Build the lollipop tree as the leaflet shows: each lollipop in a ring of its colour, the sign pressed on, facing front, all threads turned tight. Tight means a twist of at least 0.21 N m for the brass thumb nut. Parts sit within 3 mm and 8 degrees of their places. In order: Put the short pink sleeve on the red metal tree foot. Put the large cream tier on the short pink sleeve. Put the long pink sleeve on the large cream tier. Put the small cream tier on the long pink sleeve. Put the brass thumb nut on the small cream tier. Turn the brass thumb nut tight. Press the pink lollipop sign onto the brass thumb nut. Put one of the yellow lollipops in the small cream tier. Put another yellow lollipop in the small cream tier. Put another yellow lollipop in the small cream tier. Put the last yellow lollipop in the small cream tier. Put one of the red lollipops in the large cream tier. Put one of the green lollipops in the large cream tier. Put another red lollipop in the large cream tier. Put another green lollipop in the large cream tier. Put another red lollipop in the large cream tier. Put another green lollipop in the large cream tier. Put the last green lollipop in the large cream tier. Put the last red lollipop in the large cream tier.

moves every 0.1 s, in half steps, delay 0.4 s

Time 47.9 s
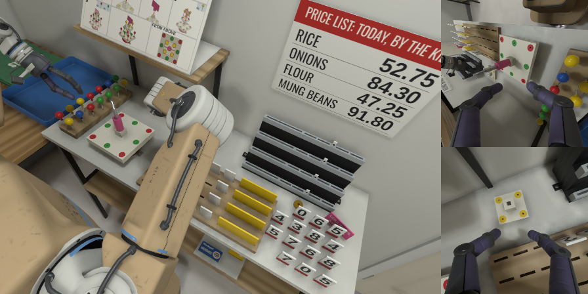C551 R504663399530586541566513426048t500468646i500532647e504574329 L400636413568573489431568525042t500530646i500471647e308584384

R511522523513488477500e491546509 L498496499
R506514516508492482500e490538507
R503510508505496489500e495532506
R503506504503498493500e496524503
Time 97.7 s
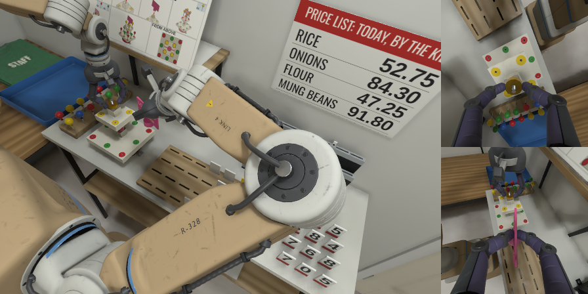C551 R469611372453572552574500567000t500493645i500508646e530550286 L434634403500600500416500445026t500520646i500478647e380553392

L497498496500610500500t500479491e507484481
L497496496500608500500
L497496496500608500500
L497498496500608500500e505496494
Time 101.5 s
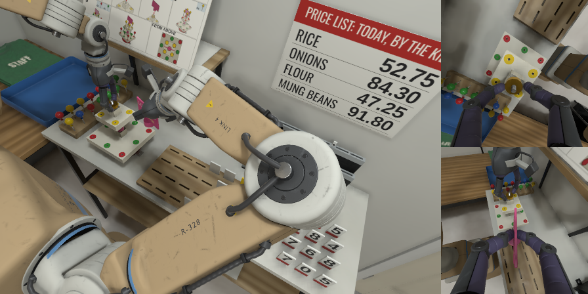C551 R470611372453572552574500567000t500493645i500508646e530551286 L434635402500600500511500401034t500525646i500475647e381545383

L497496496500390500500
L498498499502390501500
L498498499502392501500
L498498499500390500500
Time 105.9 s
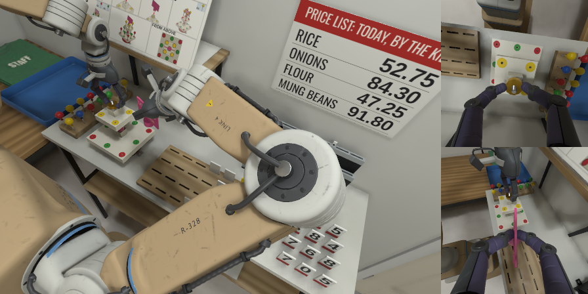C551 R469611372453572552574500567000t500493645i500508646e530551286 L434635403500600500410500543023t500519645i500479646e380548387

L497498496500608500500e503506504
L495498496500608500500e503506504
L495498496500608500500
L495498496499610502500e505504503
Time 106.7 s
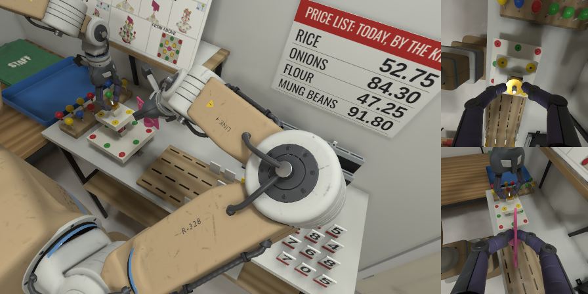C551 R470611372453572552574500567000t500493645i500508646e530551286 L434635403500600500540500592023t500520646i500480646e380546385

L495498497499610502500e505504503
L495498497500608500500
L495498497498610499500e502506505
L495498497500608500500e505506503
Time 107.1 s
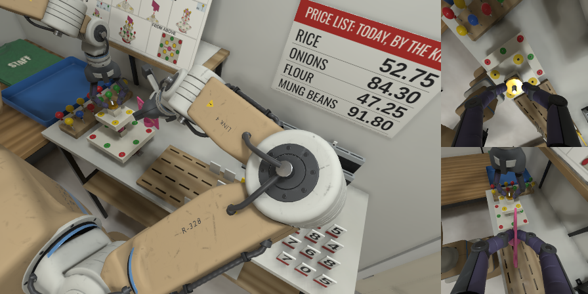C551 R470611372453572552574500567000t500493645i500508646e530551286 L434635403500600501592500539023t500520646i500480646e380546385

L495498497500608500500e505506503
L496498498500610500500e505504503
L496498498500610500500
L496498498500608500500
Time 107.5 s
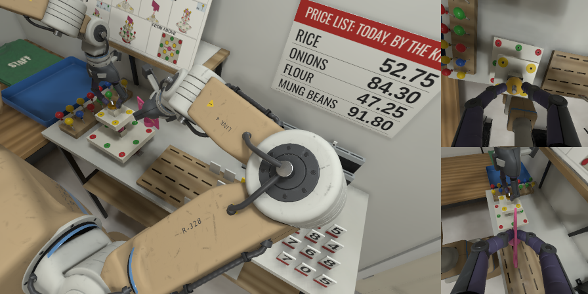C551 R470611372453572552574500567000t500493645i500508646e530551286 L434635403500600500593500463023t500520646i500480646e380546385

L496498498500604500500
L496498498500568500500
hold
hold
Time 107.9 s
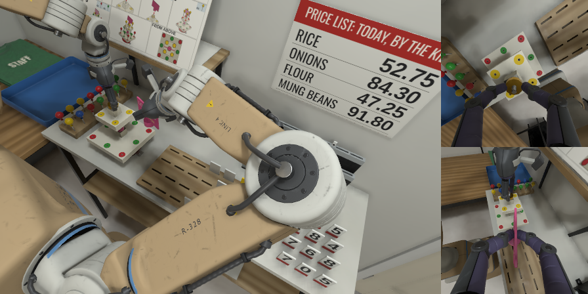C551 R470611372453572552574500567000t500493645i500508646e530551286 L434635403500600500541500409023t500520646i500480646e380546385

hold
L496498498500498500500t500489496i500516494
L496498498500496500500t500499500i500501500
L496498498500492500500t500502500i500498500
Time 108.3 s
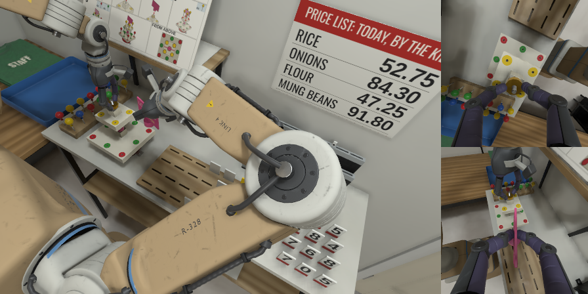C551 R470611372453572552574500567000t500493645i500508646e530551286 L434635403500600500493500400023t500520646i500480646e381544383

L496498498500480500500t500504500i500497500
L496498498500446500500t500504500i500497500
L498498499500414500500
L498498499502396501500t500502500
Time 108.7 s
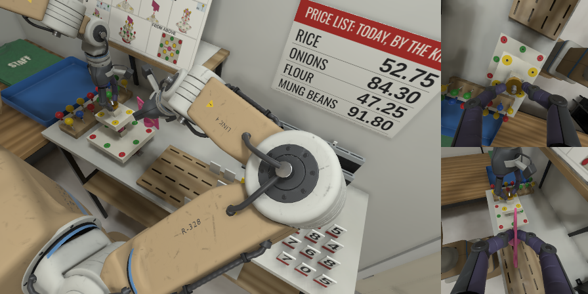C551 R470611372453572552574500567000t500493645i500508646e530551286 L434635403500600500495500400026t500521646i500478646e381544383

L496498498502388501500t500502500i500499500
L496496498500390500500i500499500
L499498497501390498500
L499498497500390500500t500501500
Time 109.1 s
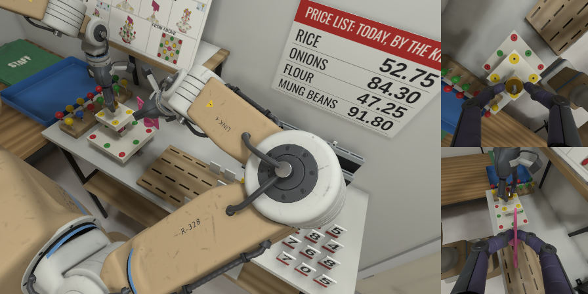C551 R470611372453572552574500567000t500493645i500508646e530551286 L434635403500600500538500408033t500525646i500475646e381546385

L496498498500390500500
L496498498500390500500
L498498499502390501500
L498498499500390500500e507508503
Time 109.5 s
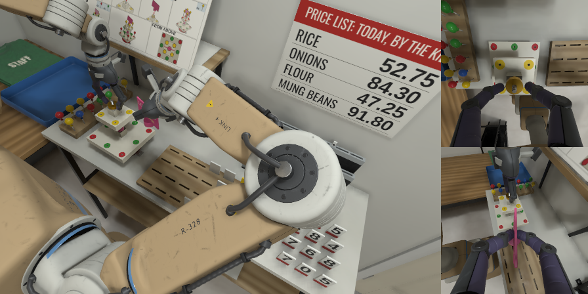C551 R469611372453572552574500567000t500493645i500508646e530551286 L434635402500600500592500462035t500526646i500474646e380549389

L497498496500390500500
L497498496500390500500e504500497
L496498498500390500500
L496498498500390500500e504498497
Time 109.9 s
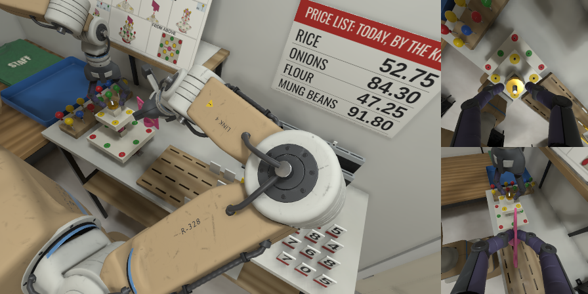C551 R469611372453572552574500567000t500493645i500508646e530551286 L434635403500600500593500538036t500527646i500474646e380553392

L496498498500390500500
L496498498500388500500e506498496
L498498499500390500500e504498495
L499496497500388500500
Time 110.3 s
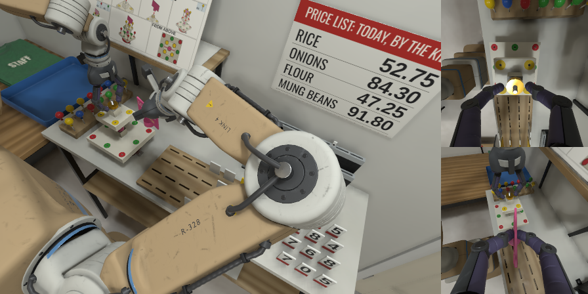C551 R470611372453572552574500567000t500493645i500508646e530551286 L434635403500600500540500592036t500527646i500474646e380553392

L499498497500388500500e504504502
L496498498500388500500e503500499
L496498498500390500500e504498497
L496498498500392500500
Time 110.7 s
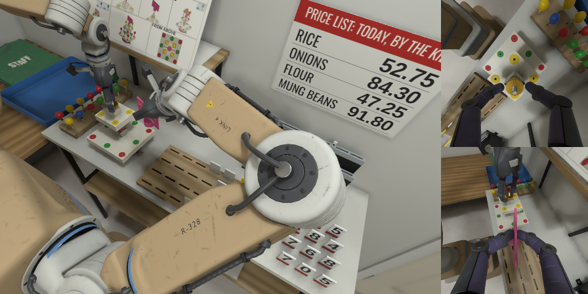C551 R470611372453572552574500567000t500493645i500508646e530551286 L434635403500600500463500593036t500527646i500474646e380553392

L496498498500392500500e503502499
L498498499500388500500e504500497
L498496499503388499500e504498497
L499498497501388498500
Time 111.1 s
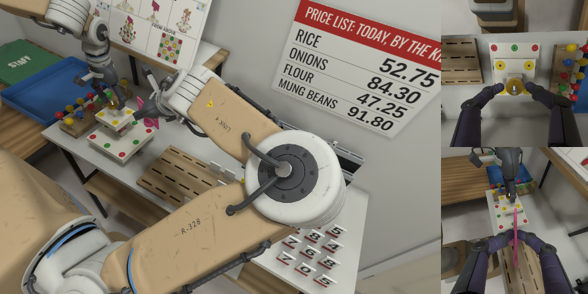C551 R470611372453572552574500567000t500493645i500508646e530551286 L434635402500600500408500539036t500527646i500474646e380553392

L496498498500396500500e502508505
L496498498500432500500
L496496498500474500500
L497498496
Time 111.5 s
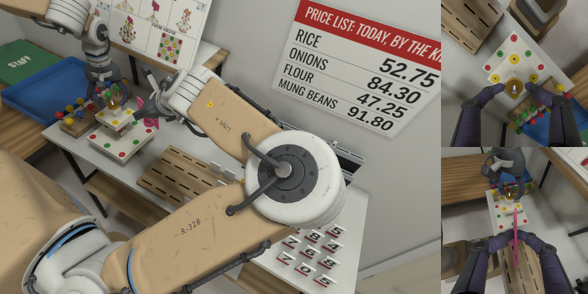C551 R470611372453572552574500567000t500493645i500508646e530551286 L434635403500600501407500464036t500527646i500474646e380553392

hold
Lt500495500i500505500
L498498499500502500500
L496498498500504500500t500495500
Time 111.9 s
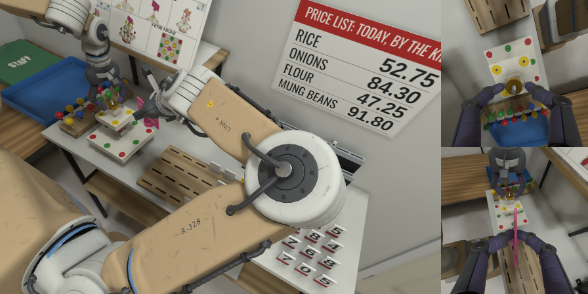C551 R470611372453572552574500567000t500493645i500508646e530551286 L434635403500600500429500430036t500527646i500474646e380554393

L496498498500508500500t500495500i500501500
L496498498500510500500t500495500i500499500
L496498498500518500500t500493498i500512497
L498498499501530498500t500477489i500537482
L498498499501560498500t500463477i500554462
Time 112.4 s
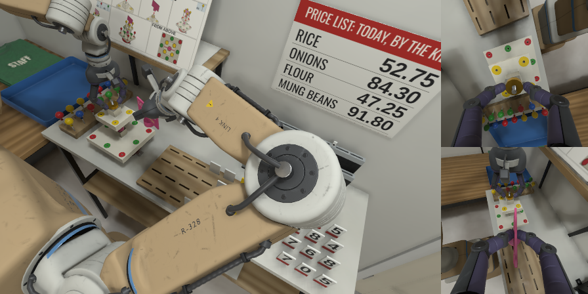C551 R470611372453572552574500567000t500493645i500508646e530551286 L434635403500600500428500431028t500522646i500477647e380554393

L498498499500588500500t500459472i500556454e505484485
L499496497500604500500t500458471i500556453
L499496497500606500500t500459472i500556454
L499496497500608500500
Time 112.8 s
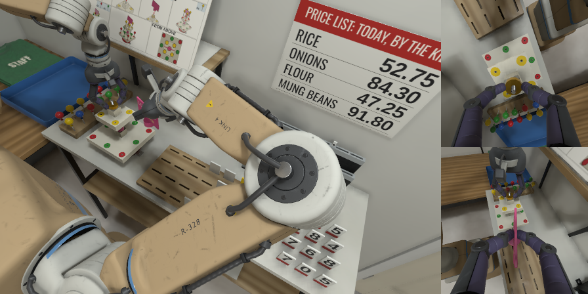C551 R470611372453572552574500567000t500493645i500508646e530551286 L434635403500600500419500441024t500519646i500479646e380553392

L499496497500610500500e507482479
L499496497500608500500
L500496496500608500500
L500496496500610500500e505496494
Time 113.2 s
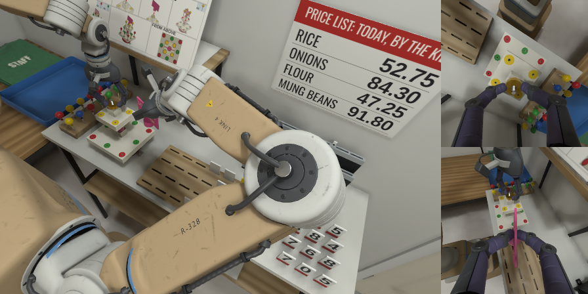C551 R469611372453572552574500567000t500493645i500508646e530551286 L434635403500600500400500504022t500518645i500480646e380550390

L498496495500608500500e504504502
L498496495500608500500
L498496495500608500500e504502500
L498496495500610500500e505504503
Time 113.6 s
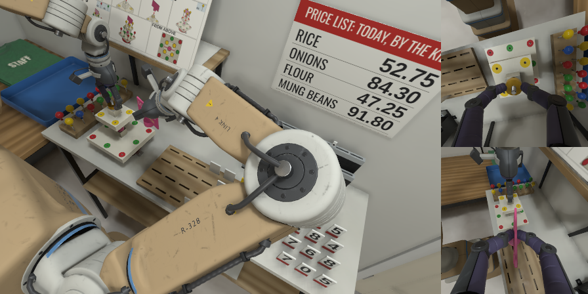C551 R469611372453572552574500567000t500493645i500508646e530551286 L434635403500600500431500572022t500518645i500480646e381547386

L498496495500608500500
L496496494500608500500e504504500
L496496494500608500500
L496496494500608500500e504504502
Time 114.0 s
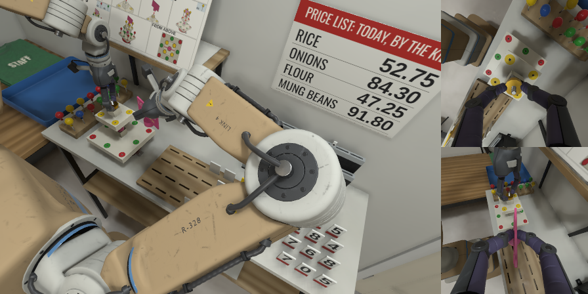C551 R470611372453572552574500567000t500493645i500508646e530551286 L434635403500600500500500600022t500518645i500480646e381546386

L496496494500608500500e505504504
L495496496500606500500
L495496496500608500500e504504502
L494496495500608500500
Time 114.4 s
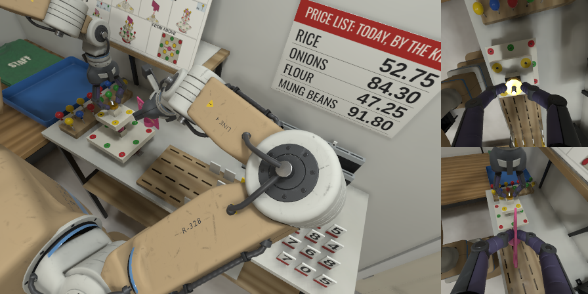C551 R470611372453572552574500567000t500493645i500508646e530551286 L434635403500600500570500572022t500518645i500480646e381546386

L495496496500604500500e503506504
L495496496500584500500
L495496497500564500500
L495496497500552500500e504504502
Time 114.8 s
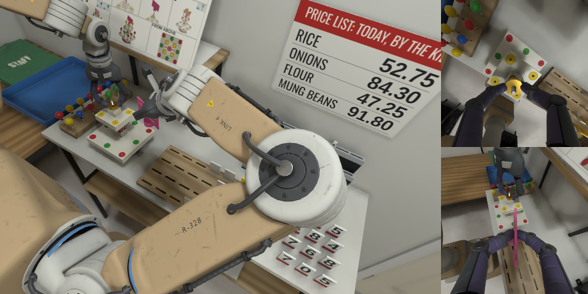C551 R470611372453572552574500567000t500493645i500508646e530550286 L434635403500600500600500503022t500518645i500480646e381546385

L495496497500550500500
L495496497500548500500
L495496497500548500500e504504502
L495496497500548500500
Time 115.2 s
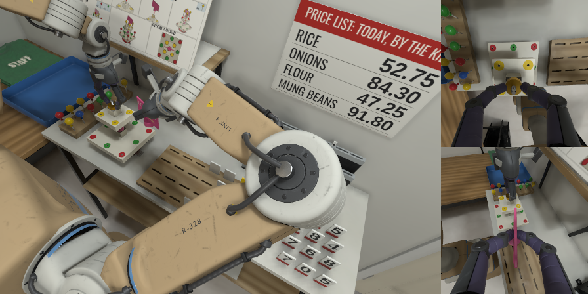C551 R470611372453572552574500567000t500493645i500508646e530551286 L434635403500600500584500446022t500518645i500480646e381546385

L495496497500548500500
L495496497500548500500
L495496497500548500500
L495496497500550500500
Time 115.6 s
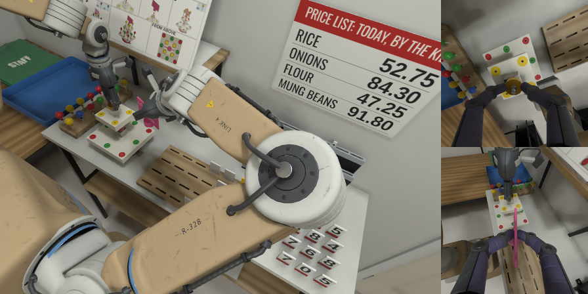C551 R470611372453572552574500567000t500493645i500508646e530551286 L434635402500600500560500420022t500518645i500480646e381546385

L496496498499550502500
L496496498499546502500
L496496498500542500500
L496496498501526498500
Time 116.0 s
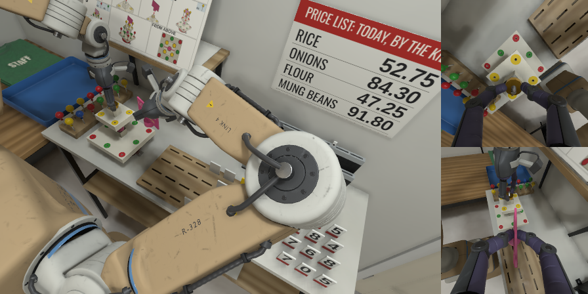C551 R470611372453572552574500567000t500493645i500508646e530551286 L434635402500600500530500405022t500518645i500479646e381545384

L496496498498512499500
hold
L496496498500502500500
hold
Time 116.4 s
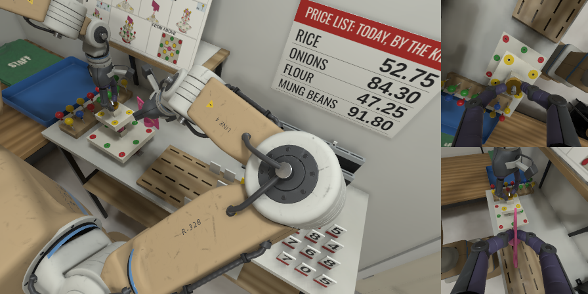C551 R470611372453572552574500567000t500493645i500508646e530551286 L434635402500600500498500400022t500518645i500479646e381544382

hold
L496496498500500500500t500467481i500547469
L496496498500498500500t500488495i500519493
L496496498500494500500t500501500i500499500
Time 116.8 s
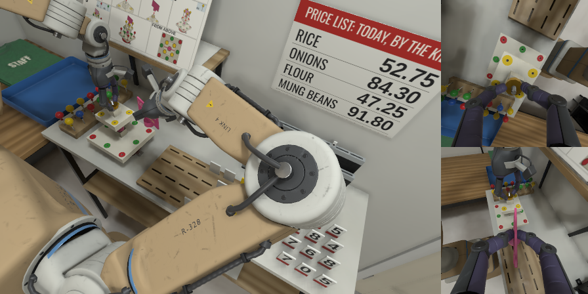C551 R470611372453572552574500567000t500493645i500508646e530551286 L434635402500600500494500400022t500518645i500479646e381544382

L496496498500486500500t500503500i500497500
L496498498500454500500t500504500i500496500
L496498498500420500500t500506500i500496500
L498498499501402498500
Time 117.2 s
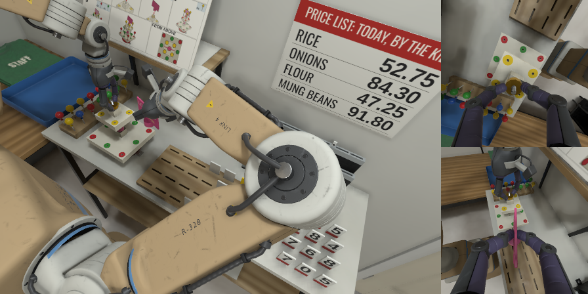C551 R470611372453572552574500567000t500493645i500508646e530551286 L434635402500600500496500400023t500519645i500479646e381544382

L498498499501400498500i500499500
L496498498500400500500
L496498498500398500500
L498498499500398500500t500500501
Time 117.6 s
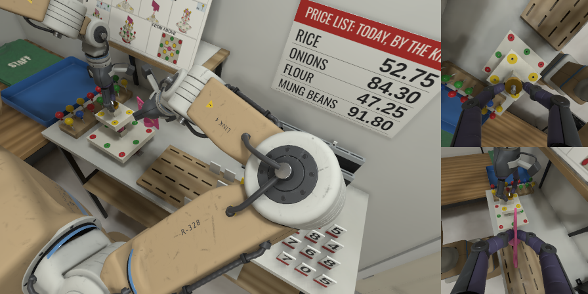C551 R470611372453572552574500567000t500493645i500508646e530551286 L434635402500600500528500404032t500524645i500475646e381545384

L498498499500398500500
L497498496500398500500
L497498496500398500500
L498498499500396500500
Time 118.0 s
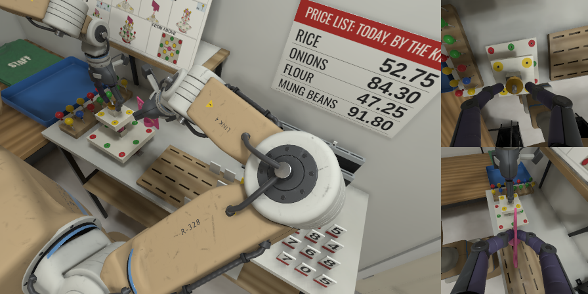C551 R470611372453572552574500567000t500493645i500508646e530551286 L434635402500600500584500446037t500527645i500473646e380549388

L498498499500398500500e505506504
L496498498502396501500
L497496496502404501500e504496495
L497498496500438500500
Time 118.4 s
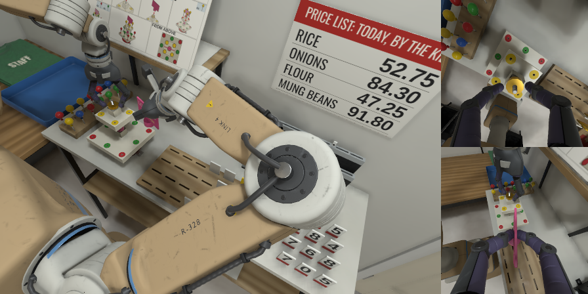C551 R470611372453572552574500567000t500493645i500508646e530551286 L434635402500600500599500516037t500527646i500473646e380552391

hold
L498498499500496500500
L498498499
Lt500494500i500505500
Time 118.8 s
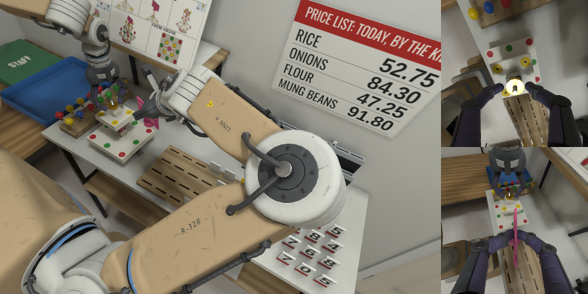C551 R470611372453572552574500567000t500493645i500508646e530551286 L434635403500600500564500576037t500527646i500473646e380553392

L496498498500502500500
L496498498500504500500t500494500i500505500
L496498498500508500500t500499499i500505500
L497498496500510500500i500505500
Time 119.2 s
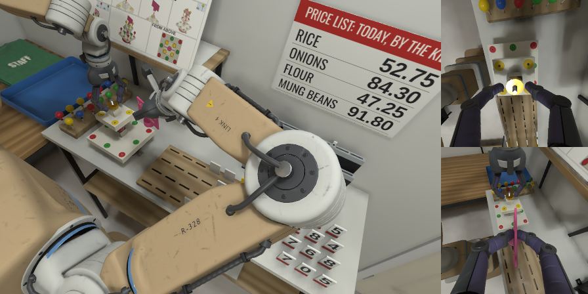C551 R470611372453572552574500567000t500493645i500508646e530551286 L434635403500600500556500583037t500527646i500473646e381553392

L497498496500518500500t500490497i500511497
L496498498501526498500t500472488i500534483
L496498498501536498500t500458475i500550462
L497496496500544500500t500456470i500554454
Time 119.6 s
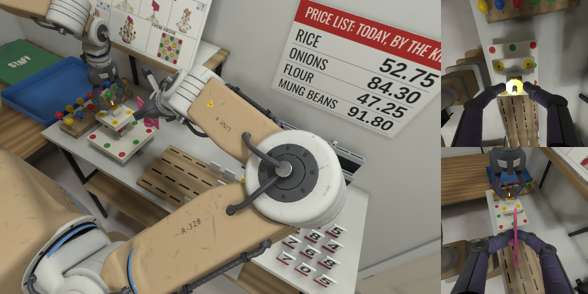C551 R470611372453572552574500567000t500493645i500508646e530551286 L434635403500600500558500582027t500522647i500478647e381553392

L497496496500550500500t500456470i500554454
L497496496500550500500t500457471
L497496496500538500500
L497496496500528500500
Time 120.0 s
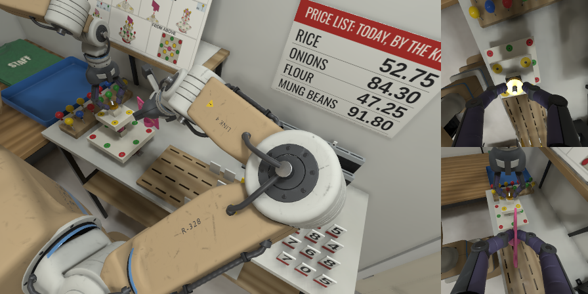C551 R470611372453572552574500567000t500493645i500508646e530551286 L434635403500600500571500570022t500520646i500481646e380552391

L497496496500522500500
L496498498500498500500
hold
hold
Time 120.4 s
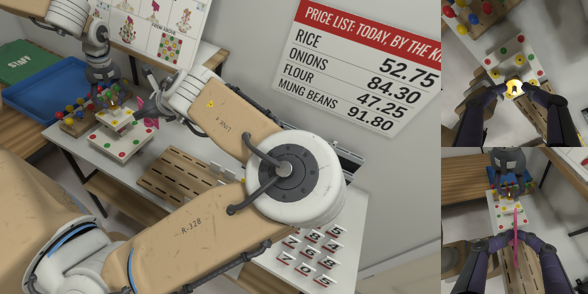C551 R470611372453572552574500567000t500493645i500508646e530551286 L434635403500600500588500547022t500520645i500481646e380551390

hold
hold
Rt500514493i500478488 Lt500464479i500548466
Rt500526483i500462472 Lt500485494i500522491
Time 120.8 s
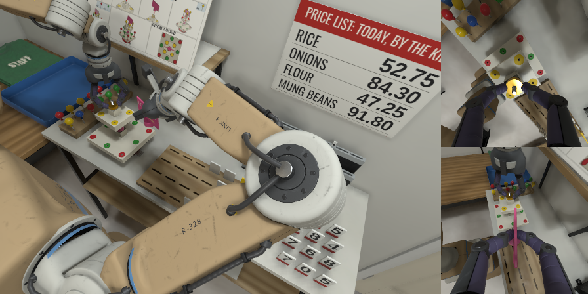C551 R470611372453572552574500567000t500493645i500508646e530551286 L434635403500600500589500546022t500519645i500481646e380551390

Rt500537470i500450451 Lt500501500i500500501
Rt500538469i500450449 Lt500503500i500498500
Lt500504500i500496500
Lt500506500i500493500
Rt500536471 Lt500507500i500493500
Lt500503500i500496500
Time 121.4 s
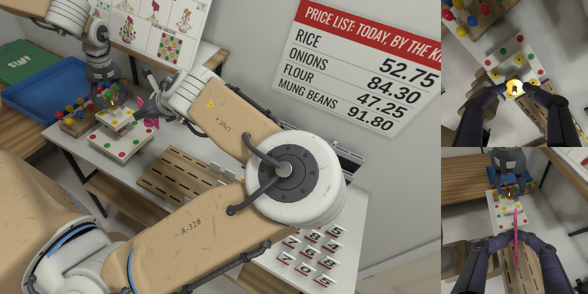C551 R470611372453572552574500567000t500495644i500508645e530551286 L434635403500600500589500545026t500522646i500479647e381551390

hold
hold
hold
hold
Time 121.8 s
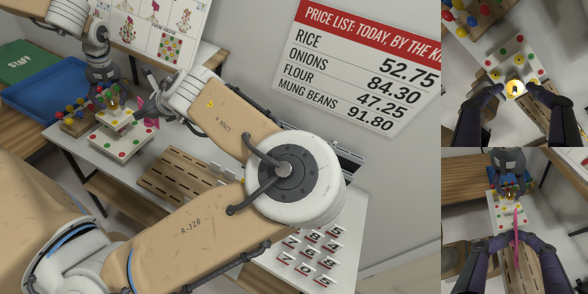C551 R470611372453572552574500567000t500495644i500508645e530551286 L434635403500600500590500544040t500529646i500473647e381551390

L498496499
L499480497
L496462498
L490458502500494496500
R496498500 L481466507500490491500
R477500516500496500500 L462478511500482487500
R455504534500490500500 L443486513499476484500
R432508552500486500500 L430492514498472481500
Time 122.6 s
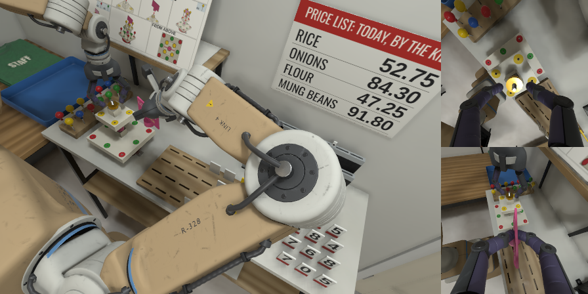C551 R470611372453572552574500567000t500495644i500508645e530551286 L434632403500600500590500544040t500529646i500472646e380549389

R417510565500482500500 L423494513499470479500
R412512570500480500500 L421496509499470479500
R412512570502480501500 L421496508499470479500
R417510565502482501500 L429496506498472481500e393530497
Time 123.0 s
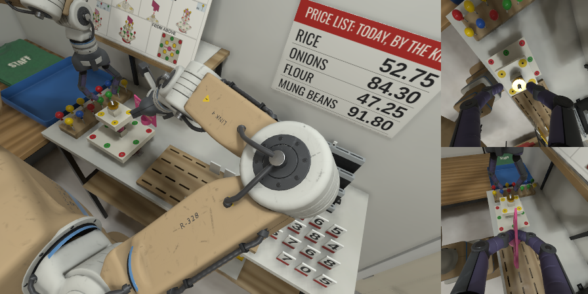C551 R466612375451572550572500570000t500495644i500508645e528550291 L428627405508600500584493555040t500529646i500472646e368548392

R423510561502484501500 L436496505498474481500e403530490
R440508549502486501500 L450496503500480487500
R457506535502490501500 L464496501500486491500
R475504519502494501500 L480498500500492496500
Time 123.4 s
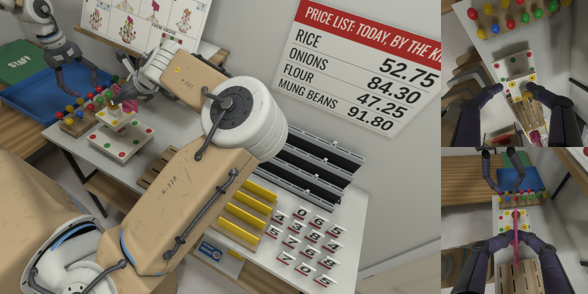C551 R449615389445572543562501579000t500495644i500508645e516553310 L413627408523597503568482571040t500529646i500472646e342553397

R487502509 L490496498499494497500
R494500504 L495496497
hold
hold
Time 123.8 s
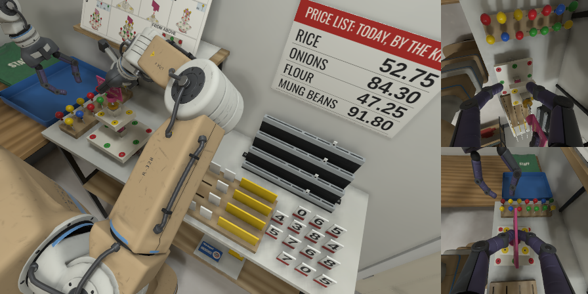C551 R435617400441572537553501585000t500495644i500508645e505557323 L402626410533594506555476580040t500529646i500472646e326558395

hold
hold
hold
hold
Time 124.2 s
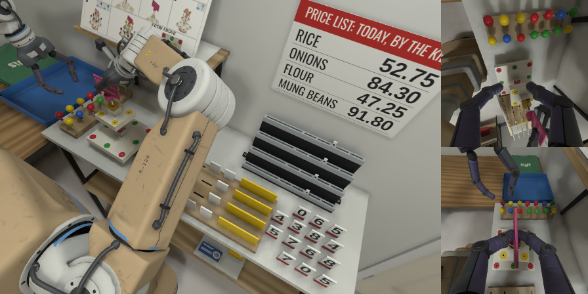C551 R433618402441572536552500585000t500495644i500508645e502558325 L400626410534594506552476582040t500529646i500472646e323560394

R503496495 L503498495
hold
L504496497
R502498496
hold
L500498496
hold
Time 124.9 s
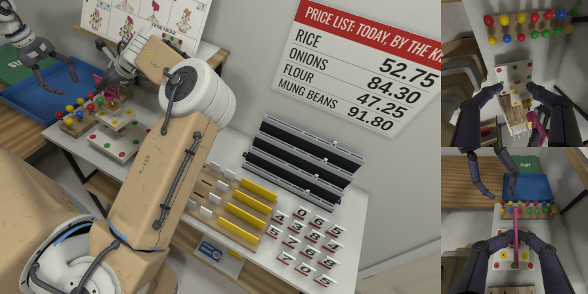C551 R434618402441572536553500585000t500495644i500508645e503558325 L400626410534594506552476582040t500529646i500472646e323560394

hold
hold
R501500498501500498500
R501504498503500495500
R501506498502500490500
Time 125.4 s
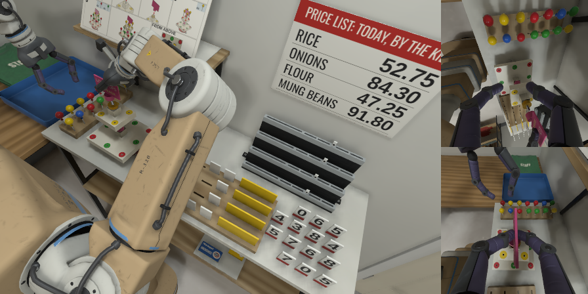C551 R434618402441572536553500585000t500495644i500508645e503558325 L400626410534594506552476582040t500529646i500472646e323560394

R502506496
R500504496
R500504496
R502502496
R502504496
